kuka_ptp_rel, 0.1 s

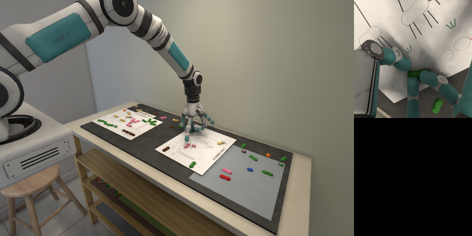R joints 13 53 79 -11 47 -92, 675 -176 24, -1 -14 -99, 6 99 -14, 20, tips 0 -18 133, 112 -36 130, 10 15 133, -11 15 133, -113 -37 129. Torso joints 669. Base. Camera -5 -543 453, 74 52 -43, 58 -81 3

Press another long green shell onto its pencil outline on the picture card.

PTP_REL {A1 -0.43, A2 -0.94, A3 0.71, A4 0.81, A5 0.33, A6 0.78}
GRIP(22.2)
SET_ring({ring_x 0.1, ring_y -0.9, ring_z -0.3})
